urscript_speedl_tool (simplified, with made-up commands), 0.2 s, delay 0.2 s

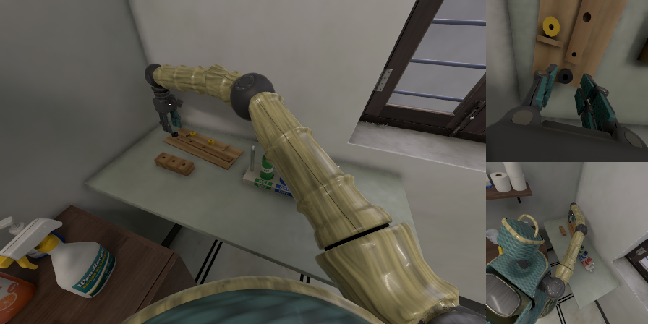R -339 502 777, 0 100 0, -52 0 -86, 44. Base. Head -13 44. Camera 1464, 0 69 72, 100 0 0

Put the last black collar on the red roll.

speedl(in_tool([-0.003, -0.005, 0.001, 0.00, 0.00, 0.00]), a=5)
rq_move(156)
set_base([0.000, 0.000, 0.00])
set_head([0.00, 0.00])
